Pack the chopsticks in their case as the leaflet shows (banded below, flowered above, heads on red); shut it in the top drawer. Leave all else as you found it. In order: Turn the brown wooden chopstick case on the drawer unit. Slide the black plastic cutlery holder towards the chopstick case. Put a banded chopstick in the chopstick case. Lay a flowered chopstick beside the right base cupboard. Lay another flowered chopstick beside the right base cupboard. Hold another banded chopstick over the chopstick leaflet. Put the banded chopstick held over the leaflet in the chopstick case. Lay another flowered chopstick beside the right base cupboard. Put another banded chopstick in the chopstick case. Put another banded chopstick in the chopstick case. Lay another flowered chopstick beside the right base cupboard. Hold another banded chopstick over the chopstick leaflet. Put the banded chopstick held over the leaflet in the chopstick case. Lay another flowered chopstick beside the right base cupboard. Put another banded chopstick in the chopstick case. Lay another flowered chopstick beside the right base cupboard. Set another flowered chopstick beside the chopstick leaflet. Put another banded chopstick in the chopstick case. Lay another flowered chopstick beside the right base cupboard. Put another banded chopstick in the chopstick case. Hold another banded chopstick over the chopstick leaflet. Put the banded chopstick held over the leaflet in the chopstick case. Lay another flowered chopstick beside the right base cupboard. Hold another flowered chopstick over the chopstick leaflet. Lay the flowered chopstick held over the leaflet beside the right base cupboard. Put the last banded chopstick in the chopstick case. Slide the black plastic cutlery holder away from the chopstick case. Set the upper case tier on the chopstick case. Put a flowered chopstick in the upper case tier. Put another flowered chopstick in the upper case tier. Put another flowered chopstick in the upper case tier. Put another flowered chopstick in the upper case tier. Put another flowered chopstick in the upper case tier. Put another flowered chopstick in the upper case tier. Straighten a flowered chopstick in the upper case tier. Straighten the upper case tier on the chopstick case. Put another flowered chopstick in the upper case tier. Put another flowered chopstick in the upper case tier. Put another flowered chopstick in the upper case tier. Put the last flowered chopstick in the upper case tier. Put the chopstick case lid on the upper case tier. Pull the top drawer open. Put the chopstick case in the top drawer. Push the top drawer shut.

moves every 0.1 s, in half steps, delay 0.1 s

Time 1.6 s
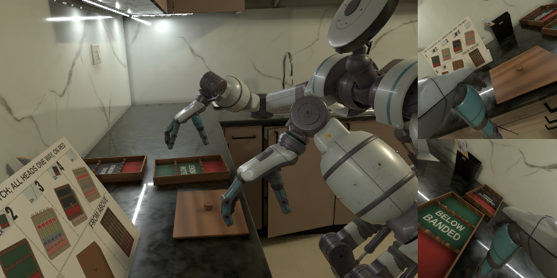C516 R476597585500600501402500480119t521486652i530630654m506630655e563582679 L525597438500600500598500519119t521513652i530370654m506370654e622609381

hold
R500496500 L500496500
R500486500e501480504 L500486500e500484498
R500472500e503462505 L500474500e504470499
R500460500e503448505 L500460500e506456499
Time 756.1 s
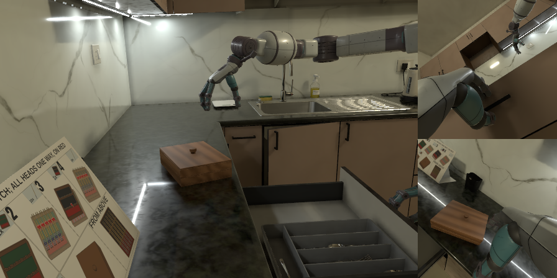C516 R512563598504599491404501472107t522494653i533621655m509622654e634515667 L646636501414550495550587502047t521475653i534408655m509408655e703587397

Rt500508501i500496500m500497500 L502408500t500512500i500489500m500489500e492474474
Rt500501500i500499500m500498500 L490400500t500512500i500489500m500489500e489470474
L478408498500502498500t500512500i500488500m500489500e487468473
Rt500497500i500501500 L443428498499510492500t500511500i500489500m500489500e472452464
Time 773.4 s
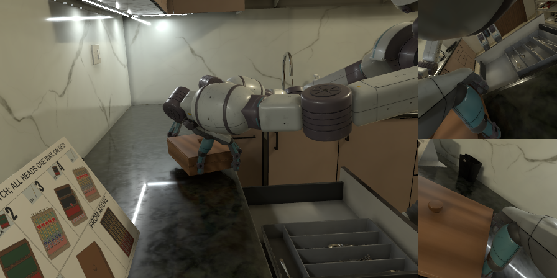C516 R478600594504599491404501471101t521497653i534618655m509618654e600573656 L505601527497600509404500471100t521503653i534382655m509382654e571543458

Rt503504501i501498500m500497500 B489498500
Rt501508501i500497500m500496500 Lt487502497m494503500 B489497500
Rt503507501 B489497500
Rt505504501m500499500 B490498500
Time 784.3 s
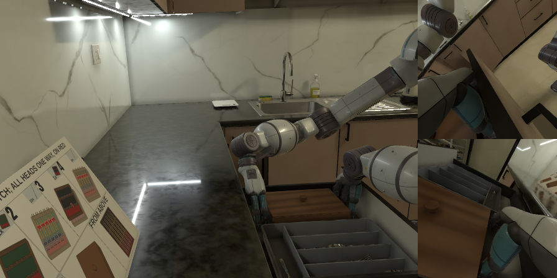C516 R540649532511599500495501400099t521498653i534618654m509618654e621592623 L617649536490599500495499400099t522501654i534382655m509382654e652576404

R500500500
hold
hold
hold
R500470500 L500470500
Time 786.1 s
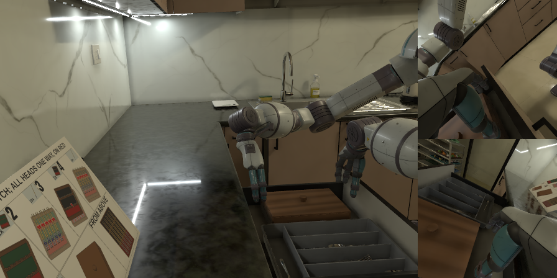C516 R539626532510599501495501400100t521498653i534618654m509618654e617585626 L617626536490600500495499400100t521502654i534382655m509382654e648566401

R498482500e503492494 L500484500e509506504
R498466500e508482487 L498468502500500502500e519502508
R498450500500500502500e510470481 L498454502e521490508
R498440500e509462483 L498444500e517478507
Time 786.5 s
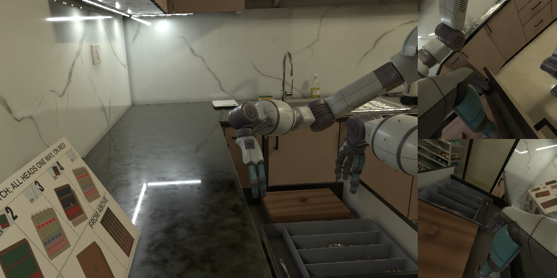C516 R538620532510599500495501400100t521498653i534618654m509618654e617583625 L617621536489599500495499400100t521502654i534382655m509382654e650567402

R500444500e507460485 L498446498e515474505
R498450500e506458487 L498452500500500502500e513470506
R498456500e508458487 L500458500e513466506
R498454502e508456487 L500456502e513464506
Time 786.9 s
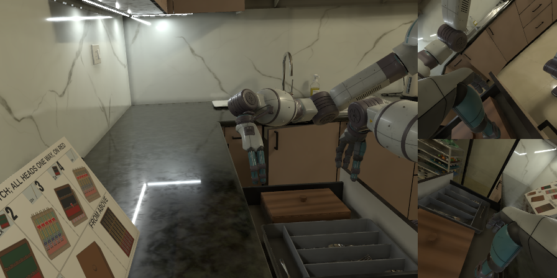C516 R538609532510600500495501400100t521498653i534618654m509618654e619575622 L617610536488599500495499400100t521502654i534382655m509382654e653561403

R500454500500500502500e510454488 L500456500e513462506
R500454500e510452488 L500454500e515460507
R500456498e511450486 L500456500e515460507
R500456500e512450482 L500458500e517462507
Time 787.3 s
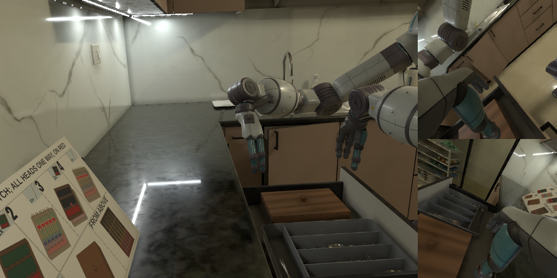C516 R538599532509600500495500400100t521498653i534618654m509618654e621566619 L616600536488599500495499400100t521502654i534382655m509382654e656553404

R502462500e514450480 L500462498e519462508
R502468500e516450479 L502464498e523464508
R504484499500500498500e521454473 L504476501500500498500e526468511
R506502501501500496500e519474475 L506494501e524488511
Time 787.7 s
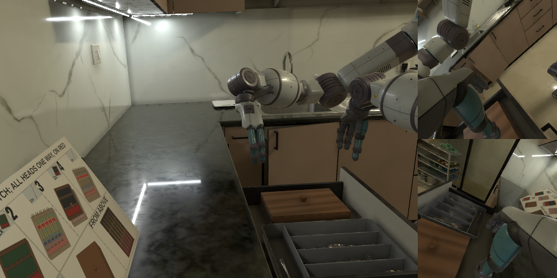C516 R538591532509600500495500400100t521498653i534618654m509618654e623555615 L617592536489599500495499400100t521502654i534382655m509382654e660545406

R506512501e511496484 L506506501500500498500e515504507
Le506512503
hold
hold
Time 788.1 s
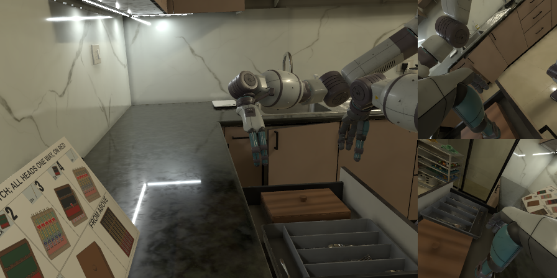C516 R539594532511599500495501400100t521498653i534618654m509618654e626553612 L618593536490600500495499400100t521502654i534382655m509382654e664545407

R500496500
R503484505500504500500 L494502499504496501500t500498500i500502500m500504500
R507458518500510498500 L480512496513488505500t500494500i500506500m500507500
R517448538503518496500 L471520493519482506500t500491500i500509500m500510500
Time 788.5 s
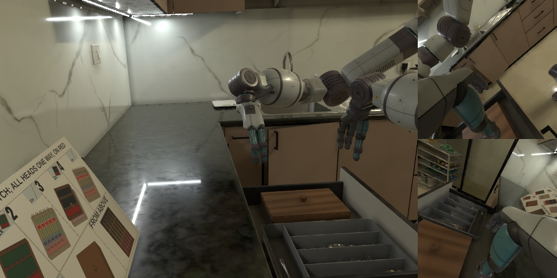C516 R539591533511599500493501400100t521498653i534618654m509618654e626553612 L617593536490599502497501400097t521501654i534383655m509384654e664545407

R529462554503528493500 L472524495523482506500t500490500i500510500m500511500
R536480568504536491500 L472524495523482506500t500490500i500511500m500511500
R535486574504538491500 L470524496523482506500t500490500i500511500m500511500
R535488574503538493500 L468524496523480506500t500491500i500511500m500511500
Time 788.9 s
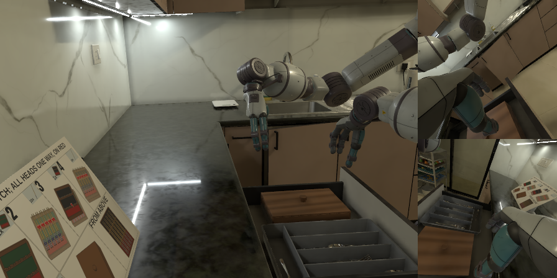C516 R545584544516599500472504404100t521498653i534618654m509618654e632556624 L610598535485598515510517402073t521490654i534396655m509397654e673548403

R535490572505536493500 L469524494523480508500t500491500i500511500m500512500
R537492574505536493500 L487526494523480508500t500491500i500511500m500512500
R537488574505536495500 L517520497523482508500t500491500i500511500m500511500
R539490576505538495500 L549518499521482506500t500490500i500506500m500505500
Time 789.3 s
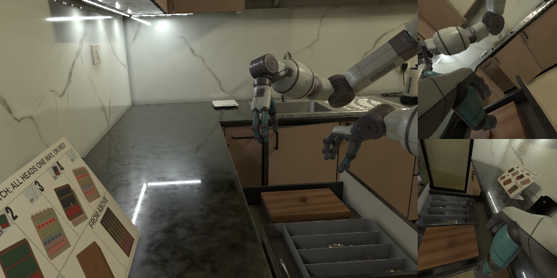C516 R553582559520598498448509415100t521498653i534618654m509618654e642560639 L605603535478593528522533408048t521479654i534410655m509411654e682552401

R541490575507538497500 L573516501519484506500t500490500i500506500m500505500
R543492577507538497500 L587516502519484506500t500499499i500503499m500502499
R542494579506536499500 L591514505521484508500t501490497i499509498m500508498e616528489
R542496579506536499500 L589516504519482506500t500498500i500503500m500502500e615524493
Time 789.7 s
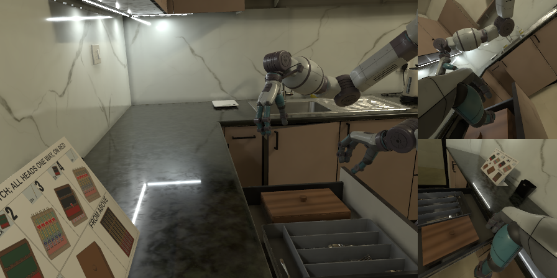C516 R562580575521598496427513433100t521498653i534618654m509618654e654562654 L620606535471588538531547417033t521471653i534417654m509417654e700557397

R540496579508536501500 L584514506519484506500t500497501e614522501
R542498579508534501500 L580516505519484506500t499500501e619524508
R544498581507534503500 L577520504517484505500t500493498i500503499m500503499e625526519
R547500586507534505500 L569530503517486505500t500498500i500499500m500499500e623530529
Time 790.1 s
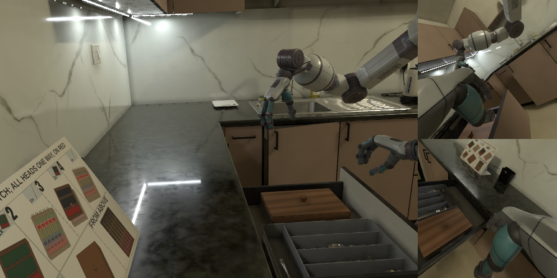C516 R570579592518598496412514455100t521498653i534618654m509618654e668562667 L636609536463581546538559429027t521467653i534419655m509419654e723562397

R550498593509534508500 L544548502517486505500i500499500e604534540
R555504596508534510500 L524568500515486505500m500498501
R553502597508532512500 L510572502513486505500
R553506595508528512500 L510574500513486505500
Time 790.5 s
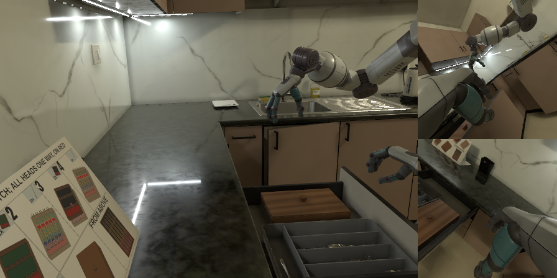C516 R580579611510599497403509479100t521498653i534618654m509618654e686559680 L644619537456573552542568440026t521465653i534419655m509419654e744568404

R552508593508524514500e606454563 L508572499513488505500
R549508584506520513500e599424571 L508564499511488504500
R531504553502510509500e559432554 L504540501508492501500
R510502520e520466524 L504516501
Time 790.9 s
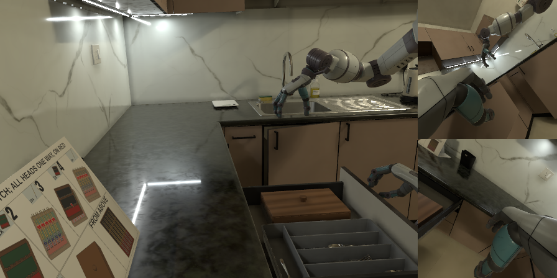C516 R590580629500600500400500495100t521498653i534618654m509618654e708548694 L646632537450567554545574450026t521465653i534419655m509419654e754574413

L498504500
hold
hold
hold
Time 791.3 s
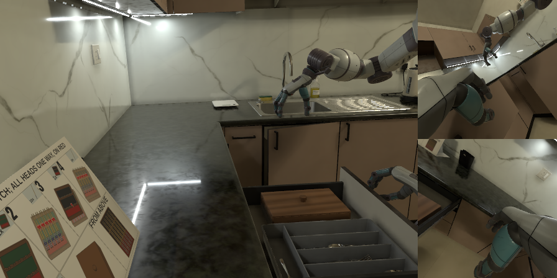C516 R590580630500600500400500495100t521498653i534618654m509618654e710544697 L646633537449567554546574451026t521465653i534419655m509419654e755575415

L502498502
R502500502
hold
L500500500
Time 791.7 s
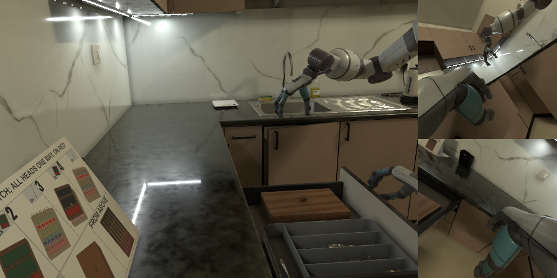C516 R591580630500600500400500495100t521498653i534618654m509618654e710544697 L646633537449567554546574451026t521465653i534419655m509419654e755576415

hold
hold
L478500500
L454502497
L432502495
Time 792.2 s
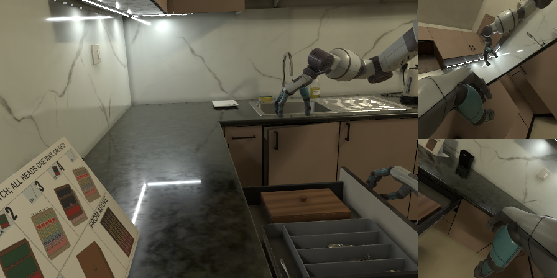C516 R591580630500600500400500495100t521498653i534618654m509618654e710544697 L643633537449567554545574451026t521465653i534419655m509419654e754576415

L420502493
L398502491
L386502491m499497501
L384502491
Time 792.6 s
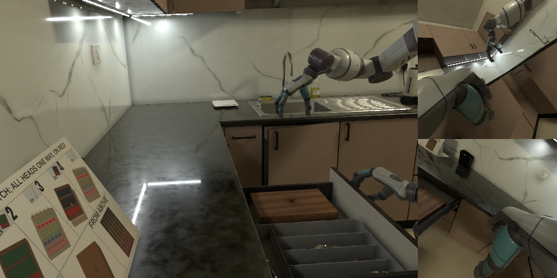C516 R591580630500600500400500495100t521498653i534618654m509618654e710544697 L627633536449567555545575451025t521465653i534419655m510421654e741579415

L386500491m499497501
L389500494
L390498492
L390500492
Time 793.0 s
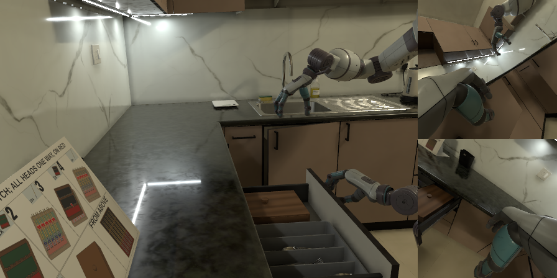C516 R591580630500600500400500495100t521498653i534618654m509618654e710544697 L604633535449567555545575451026t521465653i534419655m509419655e720580416

L388500491
L387500493
L387500493
L388500491
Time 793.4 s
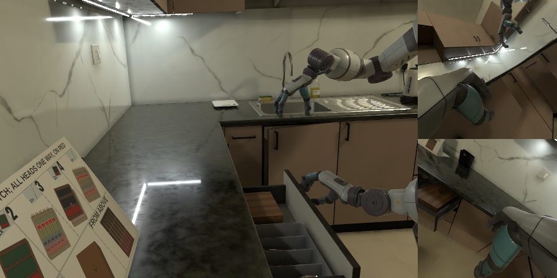C516 R591580630500600500400500495100t521498653i534618654m509618654e710544697 L581633534449567555545575451026t521465653i534419655m509418655e700577418

L388500491
L390500492
L394498492
L406500493
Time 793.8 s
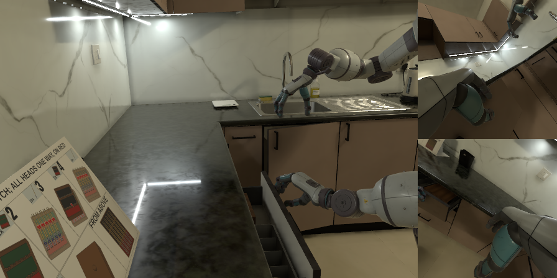C516 R591580630500600500400500495100t521498653i534618654m509618654e710544697 L559633533450567555545575451026t521465653i534419655m509418655e680573423

L421500496
L442500497m500500499
L456498498m500501500
L464500497
